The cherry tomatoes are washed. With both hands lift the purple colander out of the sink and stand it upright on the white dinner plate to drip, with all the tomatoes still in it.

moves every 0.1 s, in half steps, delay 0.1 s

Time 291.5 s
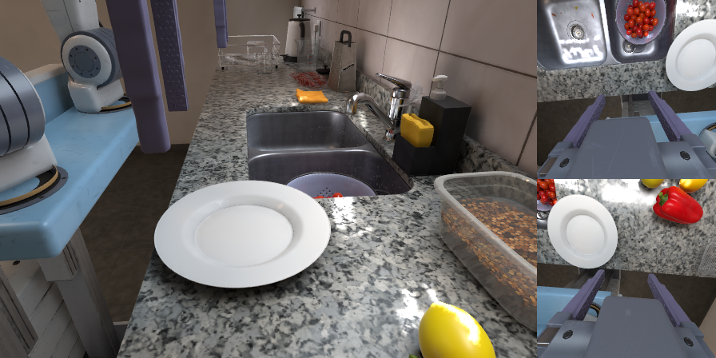C529 R486523316500600500508500400080e420445345 L482522434500600500507500400080e410445436

hold
R506504506500498500500 L503502501
R514510513500496500500 L505508501500498500500
R529522529501494502500 L512516500498494501500
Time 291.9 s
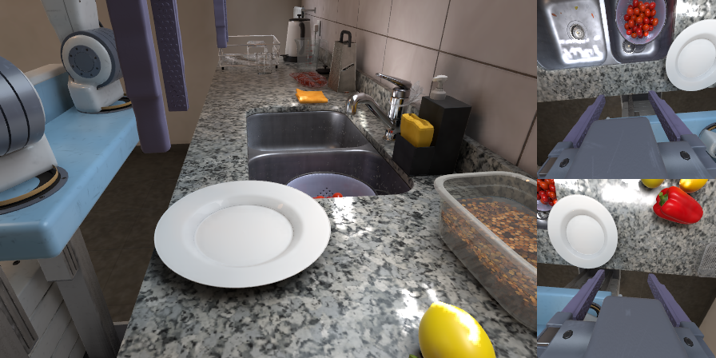C529 R486523316500600500508500400080e420445345 L482522434500600500507500400080e410445436

R543534546501490502500 L517524502498492501500
R559544570503486501500 L522530501496490500500
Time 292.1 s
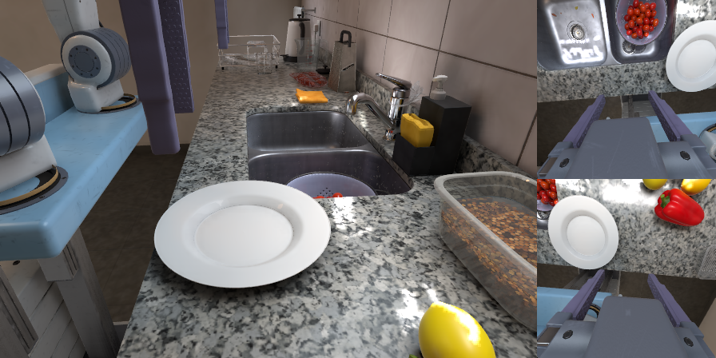C529 R488524317500600500509500400080e422445344 L483523434500600500508500400080e411445436

R569552590503482501500 L525536504496488500500
R575558604503480501500 L526540505494486501500
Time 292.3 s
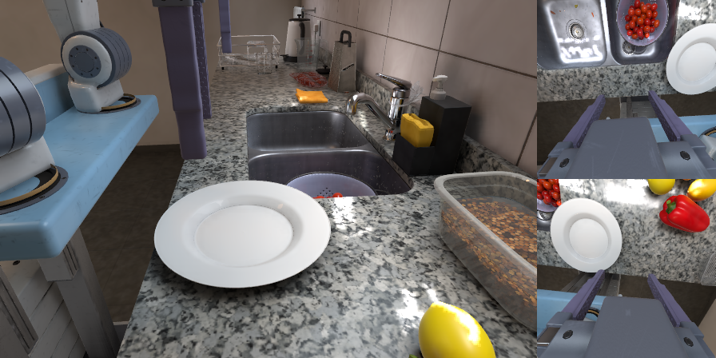C529 R492527322499600500512500401080e425445343 L484525434500600499511499401080e413445436

R576560613503480501500 L526542505494484501500
R574558619503480501500 L525544506494484501500
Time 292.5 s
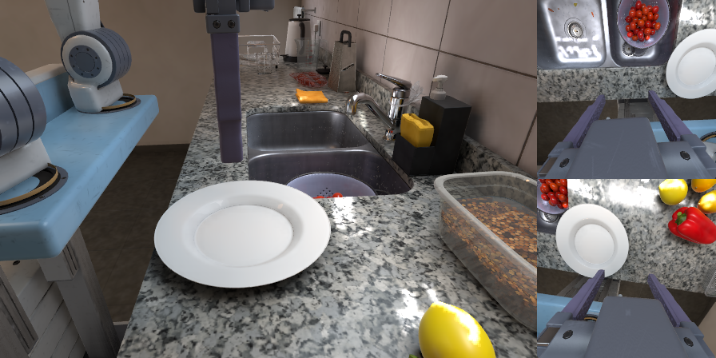C529 R498532329499600501518501402080e430445342 L487528434500600498514498401080e416445436

R572558620503480501488 L525544506496484500488
R572558623504480502500 L523544507496484500500
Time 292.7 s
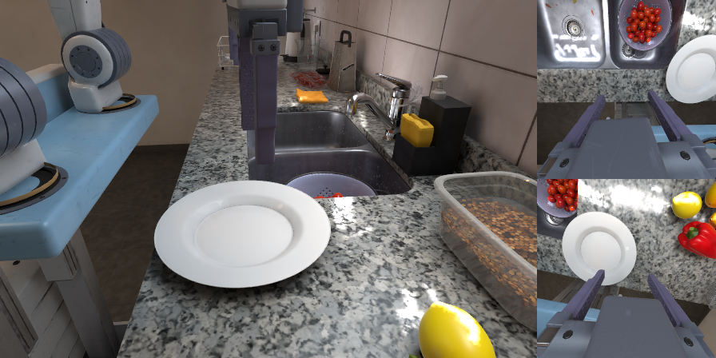C529 R504536338498600501523501403080e437446343 L489531434499600496519496402080e419445436

R572558623504480502488 L523544507496484500488
R572558623504480502500 L523546507494484501500
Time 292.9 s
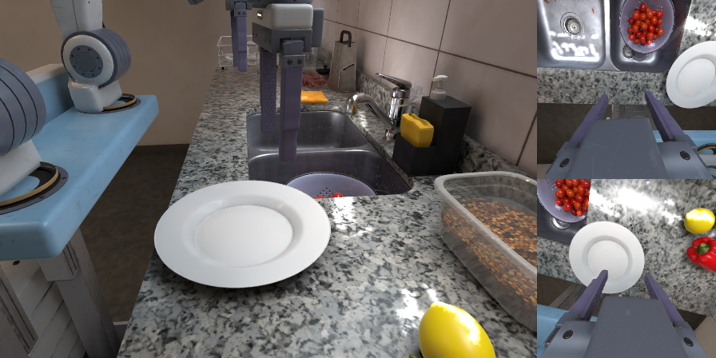C529 R509541348497600501528502404068e444447344 L490535435499600495523495403068e423445436

R572558620503480501488 L526548508494484501488
R574560619503480501500 L526552508494482501500
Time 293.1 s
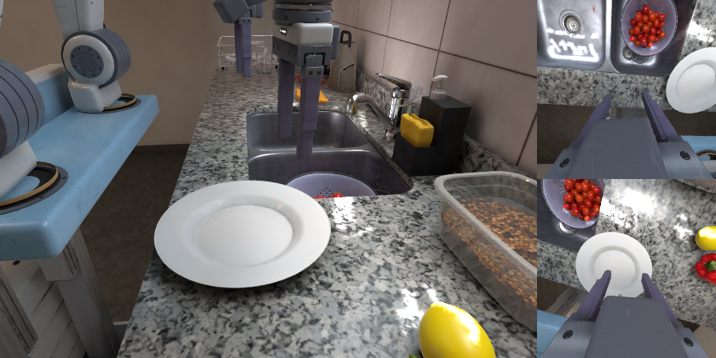C529 R515545357496600502533503406056e451450347 L492538436499600493527494404056e426445436

R575562616503478501488 L527556510494482501488
R578564614505478501500 L529560511493480500500
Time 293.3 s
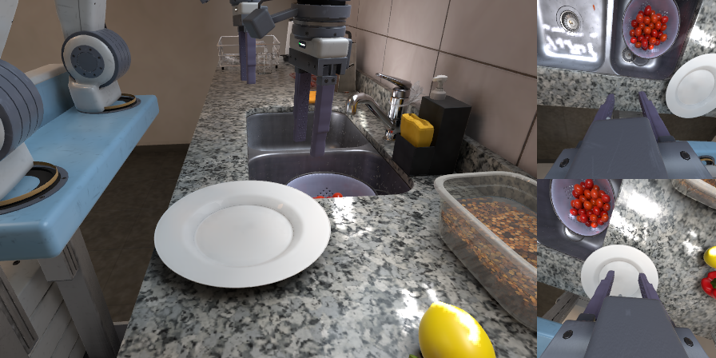C529 R520550366496600502538504408044e459453351 L494542436499600491531492405044e430446437

R582566609505478501500 L534564510493480500500
R586570603505476501500 L538572510491478501500
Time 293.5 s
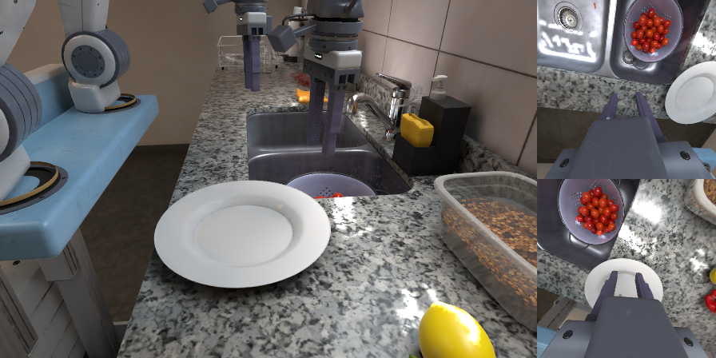C529 R526555375495600503544505410032e467458356 L496547437499599490536491407032e434447437

R587574597504474502500 L544578511492476502500
R592580590504472502500 L552590509492474502500
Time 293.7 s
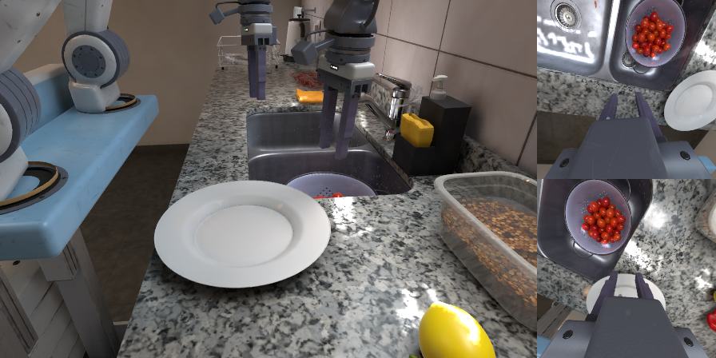C529 R533560383494600504549506413032e474464360 L499552438500599487541489410032e439448438

R595586579504472502500 L559600510491470501500
R593590564504470502500 L566612506489468502500
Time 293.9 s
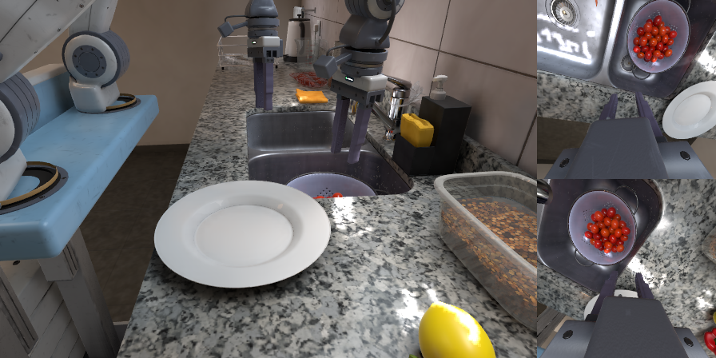C529 R540566391493600504555507417032e482473365 L503558439500599485547487413032e446450440

R590592547504470500500 L569622504489466502500
R576588532504470500500 L567622500489468502500
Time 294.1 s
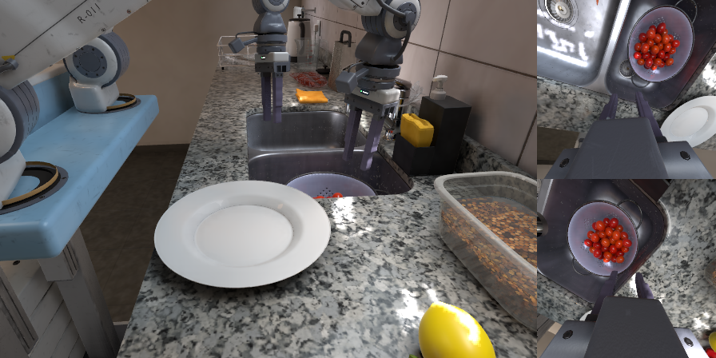C529 R547573396491600504561509422032e489483369 L508567439501598482555485418032e454454442

R561580517504474500500 L558616496489470502500
R541568506503478501500 L544598493491474501500
